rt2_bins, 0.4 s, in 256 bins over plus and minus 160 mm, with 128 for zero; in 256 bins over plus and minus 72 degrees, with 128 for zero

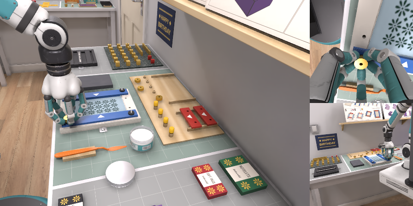R 354 -85 40, 0 0 -100, 54 -84 0, 23, tips 0 -20 147, 18 -6 147, 11 15 147, -11 16 147, -19 -6 148. Base. Camera 230 -668 462, 51 66 -55, 81 -58 6

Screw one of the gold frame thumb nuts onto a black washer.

0 128 128 128 128 128 94 248 128 139 121 112 133 117 118 115 117 138 114 117 144 133 116 128 128 128
